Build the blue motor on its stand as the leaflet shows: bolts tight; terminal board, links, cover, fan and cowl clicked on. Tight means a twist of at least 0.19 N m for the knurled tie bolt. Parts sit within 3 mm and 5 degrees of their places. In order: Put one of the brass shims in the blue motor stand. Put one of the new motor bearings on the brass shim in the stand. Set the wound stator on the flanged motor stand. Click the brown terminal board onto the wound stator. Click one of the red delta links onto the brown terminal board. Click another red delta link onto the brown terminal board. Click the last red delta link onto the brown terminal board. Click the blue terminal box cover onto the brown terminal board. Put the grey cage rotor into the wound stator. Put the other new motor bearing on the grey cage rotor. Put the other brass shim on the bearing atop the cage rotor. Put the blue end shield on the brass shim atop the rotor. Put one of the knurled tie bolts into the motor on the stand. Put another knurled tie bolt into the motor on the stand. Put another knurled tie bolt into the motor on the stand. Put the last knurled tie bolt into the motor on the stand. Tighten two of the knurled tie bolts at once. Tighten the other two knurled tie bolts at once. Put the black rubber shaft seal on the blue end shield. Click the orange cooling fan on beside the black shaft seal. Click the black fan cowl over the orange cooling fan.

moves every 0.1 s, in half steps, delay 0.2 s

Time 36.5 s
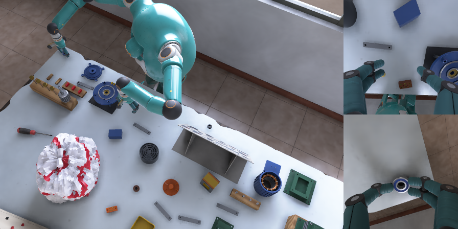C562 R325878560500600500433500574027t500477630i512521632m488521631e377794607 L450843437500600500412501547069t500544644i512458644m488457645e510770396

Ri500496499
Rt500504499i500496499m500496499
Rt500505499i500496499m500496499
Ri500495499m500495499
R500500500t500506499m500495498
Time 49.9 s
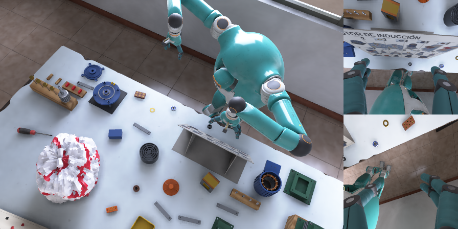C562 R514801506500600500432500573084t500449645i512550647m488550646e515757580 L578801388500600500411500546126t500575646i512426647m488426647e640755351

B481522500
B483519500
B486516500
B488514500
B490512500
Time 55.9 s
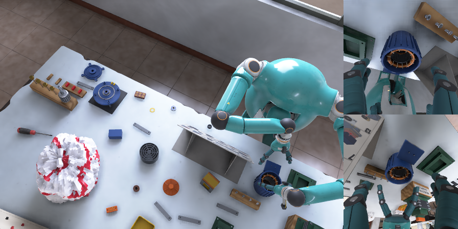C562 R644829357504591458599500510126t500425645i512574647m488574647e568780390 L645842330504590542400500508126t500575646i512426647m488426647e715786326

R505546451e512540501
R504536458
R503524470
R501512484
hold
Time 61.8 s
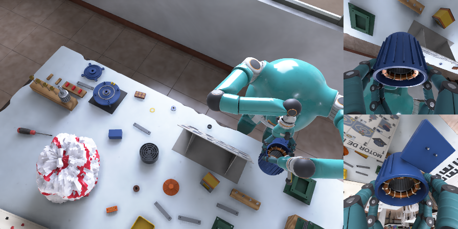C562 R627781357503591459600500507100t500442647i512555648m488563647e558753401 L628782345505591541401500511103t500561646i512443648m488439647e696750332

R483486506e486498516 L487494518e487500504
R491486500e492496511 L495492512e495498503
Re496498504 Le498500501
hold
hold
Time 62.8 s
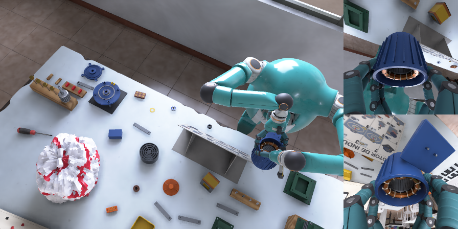C562 R620781362502591459600500507100t500442647i512555648m488563647e551751408 L621782349504591541401500511103t500561646i512444648m488439647e690749334

B499493499
B500492499
B500490500
B499488500
B499487500
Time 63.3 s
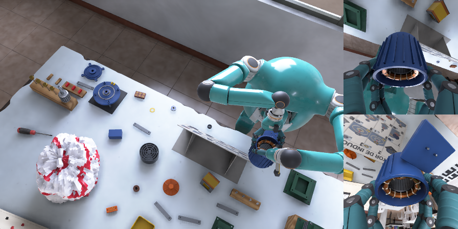C562 R617781364502591459600500506100t500442647i512555648m488563647e548751410 L618782352504591541401500511103t500561646i512444648m488439647e687749336

B499486500
B499484500
B499483499
B499482499
B499480499
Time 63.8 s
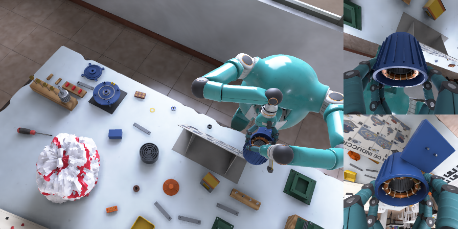C562 R610781368502591459600500506100t500442647i512555648m488563647e542751414 L611782356504591541401500511103t500561646i512444648m488439647e681749339

B499479500
Li500534498m500542499 B499478500
B499477499
B498475499
B498474499
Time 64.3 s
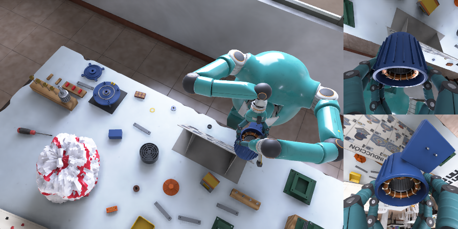C562 R600781374502591459600500506100t500442647i512555648m488563647e532751419 L601782361505591541401500511103t500561646i512444648m488439647e671749345

L500492509 B499473500
B499472500
B498471499
B498470499
B498469499
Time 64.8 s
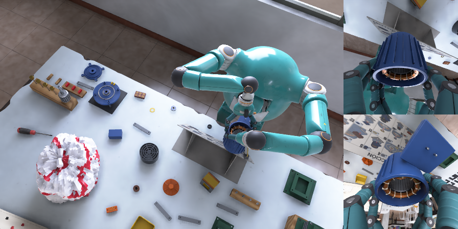C562 R587781381502591459600500506100t500442647i512555648m488563647e520751427 L588782369505591541401500512103t500561646i512444648m488439647e658749352

B498468499
B498467499
B498466499
B498466499
B498465499
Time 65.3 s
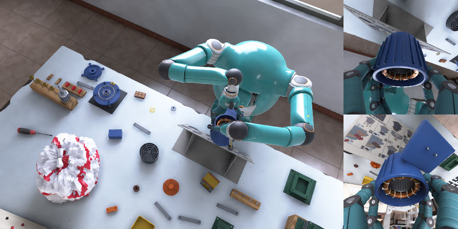C562 R571781391502591459600500505100t500442647i512555648m488563647e505751436 L572782378505591541401500512103t500561646i512444648m488439647e643749361

B498464500
B498463500
B498463499
B498462499
B498462499
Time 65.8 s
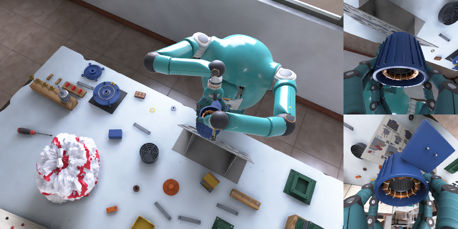C562 R554781401502591459600500505100t500442647i512555648m488563647e488751447 L555782389505591541401500512103t500561646i512444648m488439647e626749371

B498461499
B498461499
B498460499
B497460499
B497460499
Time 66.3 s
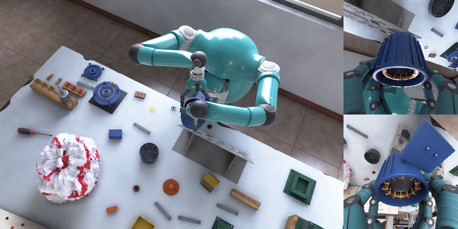C562 R535781412502591459600500505100t500442647i512555648m488563647e469751458 L536782400505591541401500513103t500561646i512444648m488439647e607749382

B498460499
B498459499
Li500533497m500543498 B498459499
B497459499
B497459499
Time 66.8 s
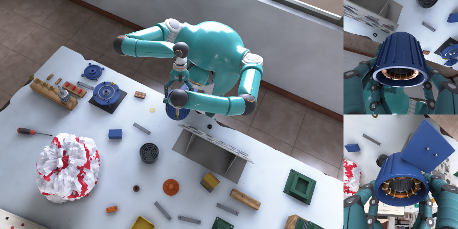C562 R516781424502591459600500504100t500442647i512555648m488563647e450751470 L517782411505591541401500513103t500561646i512444648m488439647e587749393

B498459499
B498459499
B498460499
B498460499
B497460499
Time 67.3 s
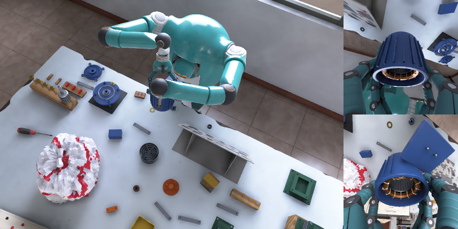C562 R496781436501591459600500504100t500442647i512555648m488563647e431751482 L497782423505591541401500513103t500561646i512444647m488439647e568749405

B497460499
B498461499
B498461499
B498461499
B498462499
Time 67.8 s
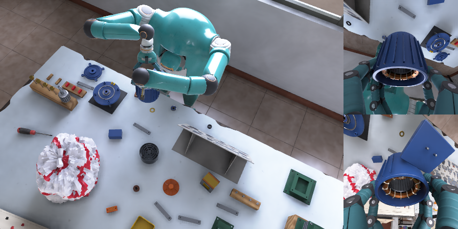C562 R477781448501591459600500504100t500442647i512555648m488563647e412751494 L478782435506591541401500514103t500561646i512444647m488439647e548749417

B498463499
B498463499
B498464499
B498465499
B498465499
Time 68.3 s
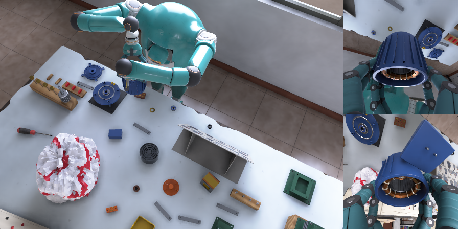C562 R459781459501591459600500503100t500442647i512555648m488563647e394751506 L460782446506591541401500514103t500561646i512444647m488439647e530749427

B498466499
B498467499
B498468499
B498469499
B498469499
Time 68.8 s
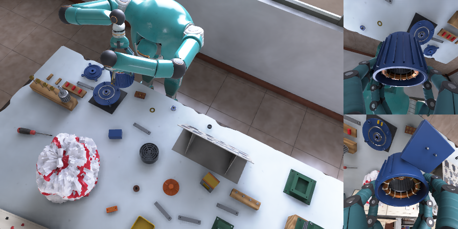C562 R443781469501591459600500503100t500442647i512555648m488563647e378751516 L444782457506591541401500515103t500561646i512444647m488439647e514749438

B498470500
B498472500
B499473499
B499474499
B499475499
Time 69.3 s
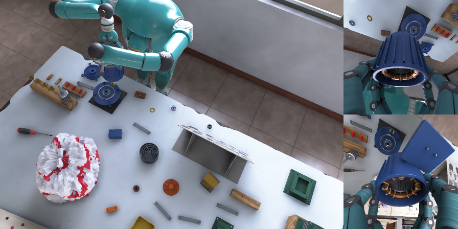C562 R429781478501591459600500503100t500442647i512555648m488563647e363751526 L430782466506591541401500515103t500561646i512444647m488439647e499749447

B498476500
B498478500
B499479499
B499480499
B499481500
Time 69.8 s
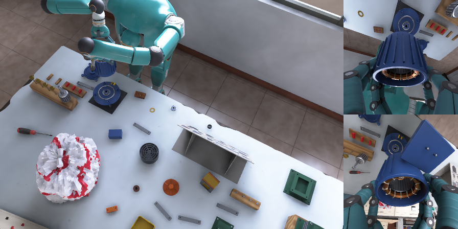C562 R418781485501591459600500502100t500442647i512555648m488563647e352751533 L418782473506591541401500515103t500561646i512444647m488439647e488749454

B499483500
B499484499
B499485499
Li500532498m500544498 B499487500
B500488500
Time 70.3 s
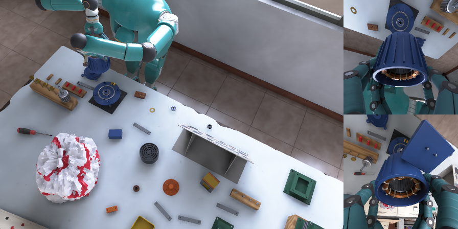C562 R409781490501591459600500502100t500442647i512555648m488563647e343751539 L410782478506591541401500515103t500561646i512444647m488439647e479749459

B500489500
B499491500
B499493500
B500494500
B500495500
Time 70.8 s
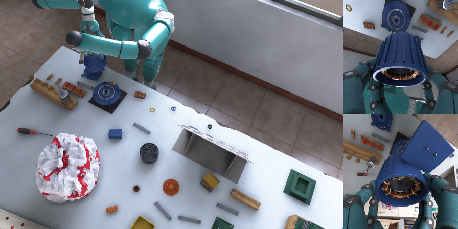C562 R404781494501591459600500502100t500442647i512555648m488563647e338751542 L405782481506591541401500515103t500561646i512444647m488439647e473749462

B500497500
B500498500
hold
hold
hold
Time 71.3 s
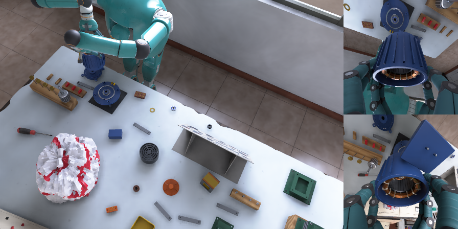C562 R403781495501591459600500502100t500442647i512555648m488563647e336751544 L403782482506591541401500515103t500561646i512444647m488439647e471749464

R499492494 L503500505
R500502491 L504508503
R504516486 L505522497
R505528481 L510534492
R510544476 L513550486
R511556471 L513564482
